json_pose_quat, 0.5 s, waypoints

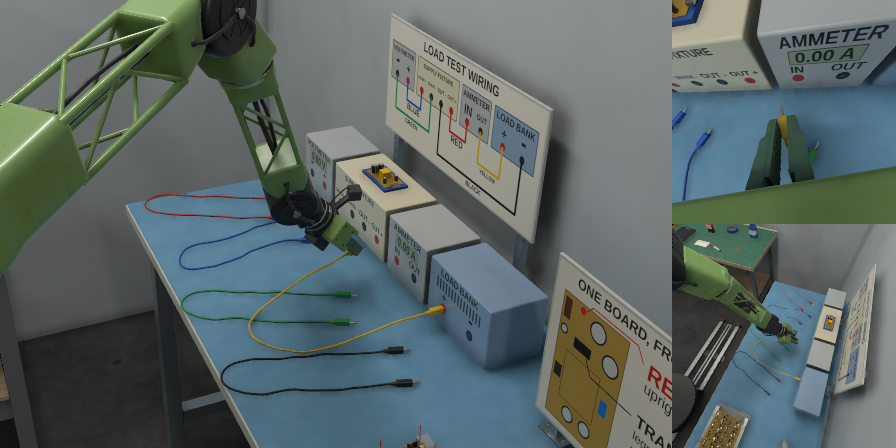R 1115 33 77, 64 -21 -74, -32 -95 -1, 10. Base. Camera -199 -734 1015, 74 46 -50, 54 -84 2
{"arm": {"position": [1.115, 0.033, 0.077], "rotation": [0.055, 0.921, -0.153, 0.354], "gripper": 0.010}, "base": [0.000, 0.000, 0.000]}

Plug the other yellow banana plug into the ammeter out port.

{"arm": {"position": [1.101, -0.048, 0.054], "rotation": [0.099, 0.897, -0.260, 0.343], "gripper": 0.000}}
